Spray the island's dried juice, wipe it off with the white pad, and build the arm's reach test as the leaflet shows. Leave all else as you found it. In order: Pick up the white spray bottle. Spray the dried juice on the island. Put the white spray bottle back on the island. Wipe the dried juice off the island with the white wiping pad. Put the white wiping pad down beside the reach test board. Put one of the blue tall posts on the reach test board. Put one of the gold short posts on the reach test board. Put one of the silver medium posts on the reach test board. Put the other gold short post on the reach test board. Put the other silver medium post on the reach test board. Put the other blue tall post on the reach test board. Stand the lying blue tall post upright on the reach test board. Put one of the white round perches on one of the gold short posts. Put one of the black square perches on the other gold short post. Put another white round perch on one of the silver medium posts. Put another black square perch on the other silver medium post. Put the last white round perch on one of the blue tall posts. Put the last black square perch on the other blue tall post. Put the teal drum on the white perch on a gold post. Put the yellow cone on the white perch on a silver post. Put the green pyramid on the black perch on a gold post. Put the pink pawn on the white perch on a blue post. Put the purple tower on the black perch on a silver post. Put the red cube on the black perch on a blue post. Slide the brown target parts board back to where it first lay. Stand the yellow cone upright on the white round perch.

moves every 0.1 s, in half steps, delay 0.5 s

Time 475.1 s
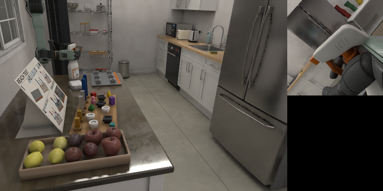C523 R379590672550510586587501450009t520515649i527545628m508542584r489535581e286610712

R496500496507500496500i501526506m499526516r499526511
Ri501514502m499518506r500518504
Rt500501499i500509500m500514503r500515503
R500500500503502500500t500502500m500510502r500512502
Rt500502500m500505501
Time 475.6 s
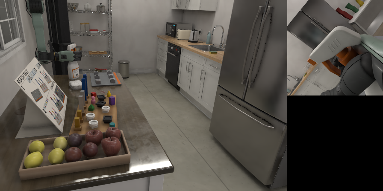C523 R378591671550503586587500450054t520503649i527580646m506573639r484572639e286610712

Rt500503500
Rt500503500r500501500
R497502500t500503500
R497502497t500503500
R497500497t500503500
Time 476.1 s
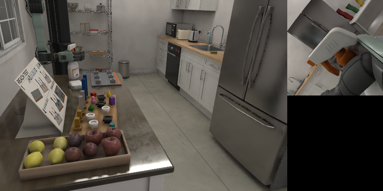C523 R377590670550500586586500450077t520504649i527600650m505599650r484599645e286610712

R497498497t500503500
R496500496t500503500
R496500493
R496500490
R495498491
R493498490
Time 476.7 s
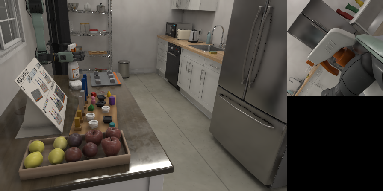C523 R377590669550500586586500450072t520509649i527600650m505600650r484601645e286610712

R493500490
R493500490
R494500487
R492500485
R491500484
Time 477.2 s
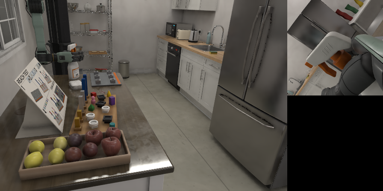C523 R376590667551500586586500449070t520511649i527600650m505600650r484601645e286610711

R491500484
R490500482
R487500479
R484500474
R482498468
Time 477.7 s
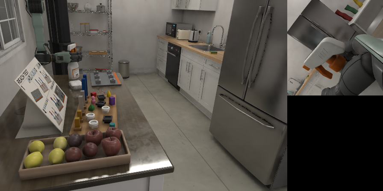C523 R374590664551500586586500449070t520511649i527600650m505600650r484601645e287610708

R479500462
R477500459
R475500458
R475498458
R477500459
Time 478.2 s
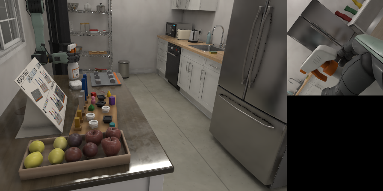C523 R370590657551500586586500449070t520511649i527600650m505600650r484601645e288609704

R482500468
R488500478
R493500490
R497500497
hold
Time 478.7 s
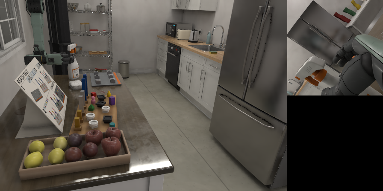C523 R363590646551500586586500449070t520511649i527600650m505600650r484601645e288607695

hold
hold
hold
hold
R501500499
hold
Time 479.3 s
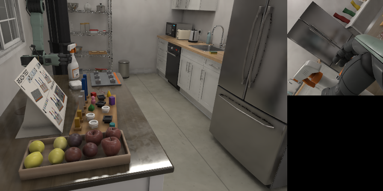C523 R361590642551500586586500449070t520511649i527600650m505600650r484601645e288606691

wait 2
R499478501
R499454501
R499430501
R497410503
R496402504
R493402507
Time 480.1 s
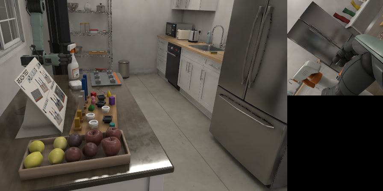C523 R361590641551500586586500449070t520511649i527600650m505600650r484601645e288606691

R488402508
R485402511
R481402515
R476408521
R469420528
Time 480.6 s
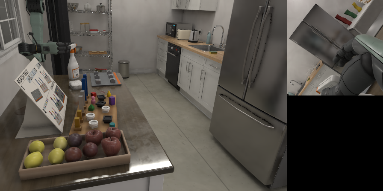C523 R360567642551500586586500449070t520511649i527600650m505600650r484601645e289605687

R463436536
R464470538
R470504535
R479528524
R489536512
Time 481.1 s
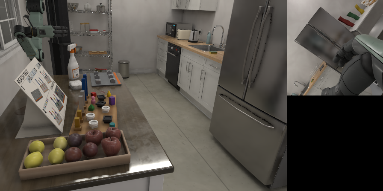C523 R355541647551501586586500449070t520511649i527600650m505600650r484601645e289601678

R497524503
R500508500
hold
hold
B498500498
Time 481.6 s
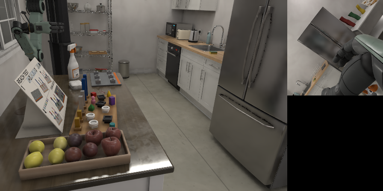C523 R347538655551500586586500449070t520511649i527600650m505600650r484601645e286603681

B491500492
B482500484
B473501476
R503498506 B465501468
B458501463
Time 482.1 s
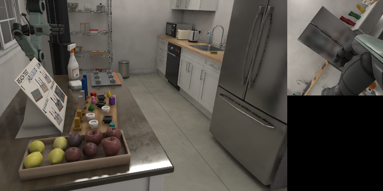C523 R347541656551500586586500449070t520511649i527600650m505600650r484601645e285604684

B452502457
B447502451
B443503450
B441503448
B441503449
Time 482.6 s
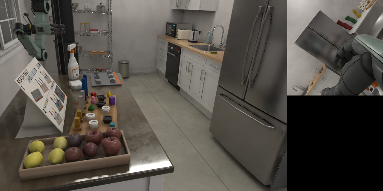C523 R348540662558500582582500442070t520511649i527600650m505600650r484601645e289604694

B442503450
B445503452
B449502456
B454502461
B461502465
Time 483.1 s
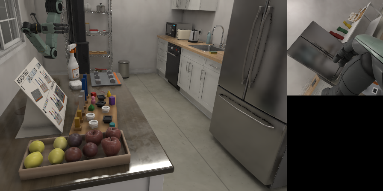C523 R353540677572500569569500428070t520511649i527600650m505600650r484601645e300604718

B469501472
B477501482
B486501488
hold
R498500499 B499500504
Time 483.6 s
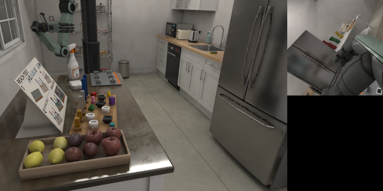C523 R360540689584500555555500416070t520511649i527600650m505600650r484601645e317604740

B500500511
B500500518
B501500524
B500500531
B500500538
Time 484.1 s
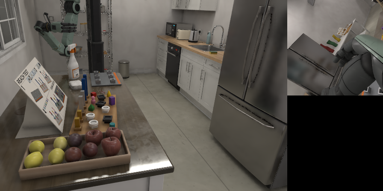C523 R364540692586500551551500414070t520511649i527600650m505600650r484601645e324604747

B500500544
R503500499 B500500549
B500500554
R502500501 B500500558
B500500561
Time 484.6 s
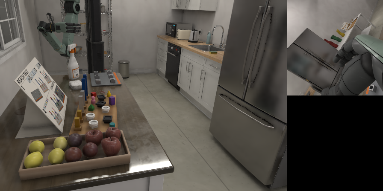C523 R372540693581500559559500419070t520511649i527600650m505600650r484601645e327604744

B500500563
B500500565
B500500566
B500500566
B500500566
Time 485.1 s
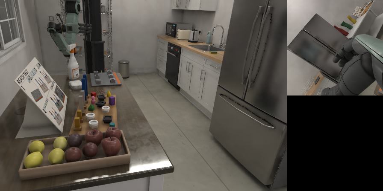C523 R392540699567500574574500433070t520511649i527600650m505600650r484601645e336604739

B500500565
B500500562
B500501559
B500501555
B499501550
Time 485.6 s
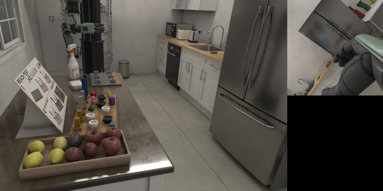C523 R413540710546500589589500454070t520511649i527600650m505600650r484601645e349604736

B499501545
B500501541
B500501534
B500501527
R497500499 B500501520
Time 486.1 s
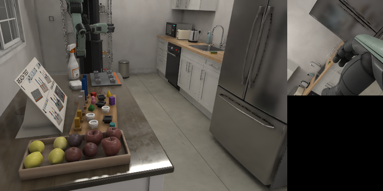C523 R429540725525500597597500475070t520511649i527600650m505600650r484601645e362604735

B500501513
R499500498 B500501506
R499500498
hold
hold
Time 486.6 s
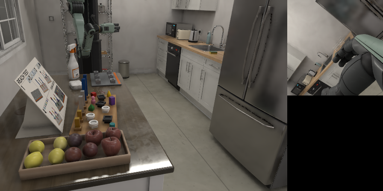C523 R437540736511500599599500489070t520511649i527600650m505600650r484601645e369604737

hold
B500500500 E496500
E478501
E449503
E415504
E387506
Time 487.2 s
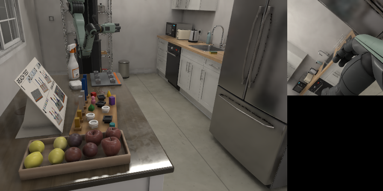C523 R438541737510500600600500490070t520511649i527600650m505600650r484601645e371604737

E370506
E367507
E379506
E404505
E440503
